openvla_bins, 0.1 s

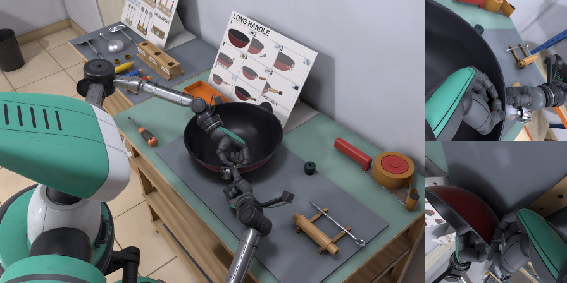R 60 84 1180, -41 -78 48, 19 44 88, 0, tips 18 36 107, 20 55 109, 6 45 63, -10 43 56, -22 42 51. L 64 83 1180, -1 91 -42, -94 -16 -32, 0, tips 19 -36 106, 19 -55 108, 7 -44 66, -9 -40 59, -21 -40 53. Base. Camera 952, -8 -73 -68

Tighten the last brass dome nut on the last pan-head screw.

128 128 128 128 128 128 1 128 128 128 128 128 128 128 128 128 128 128 128 128 128 128 128 128 128 127 136 124 0 128 128 128 128 128 128 128 128 127 128 128 128 128 128 127 128 128 128
